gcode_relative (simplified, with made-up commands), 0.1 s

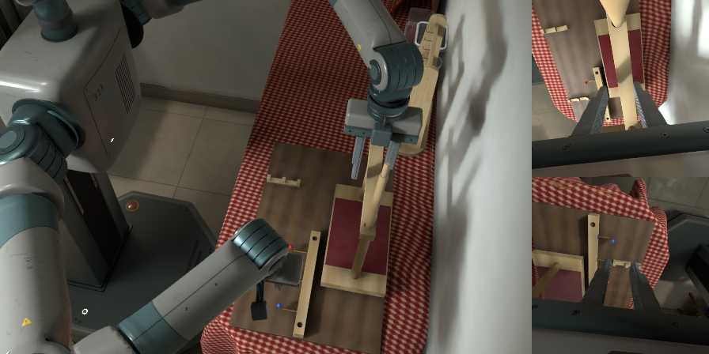R 515 -269 154, -1 26 -97, -100 -3 0, 33. L 672 -54 270, 0 -7 -100, 100 2 0, 45. Base. Camera 616 -713 1113, -13 58 -80, 97 22 0

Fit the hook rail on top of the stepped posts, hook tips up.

T2 G91 G1 X-22.0 Y0.2 Z1.9
